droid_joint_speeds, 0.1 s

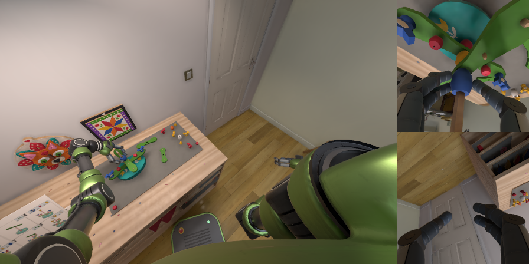R joints 75 -3 110 21 -68 -148, 316 -596 209, 62 16 -76, -1 98 20, 35, tips 0 -27 146, 12 25 147, -12 26 147. L joints 27 34 55 47 -85 137, 607 358 173, -25 -44 -86, 91 -42 -4, 33, tips 0 24 145, 12 -26 147, -12 -25 147. Torso joints 816. Base. Camera 106 -19 963, 58 -16 -80, -26 -97 0

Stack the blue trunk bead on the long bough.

[0.00, 0.00, 0.00, 0.00, 0.00, 0.00, 0.72, 0.000, 0.000, 0.000, 0.000, 0.000, 0.000, 0.000, 0.000, 0.000, 0.08, 0.14, -0.10, 0.00, -0.09, -0.02, 0.65, 0.000, 0.025, 0.000, 0.000, -0.015, 0.000, 0.000, -0.015, 0.000, 0.000, 0.000, 0.000, 0.00]
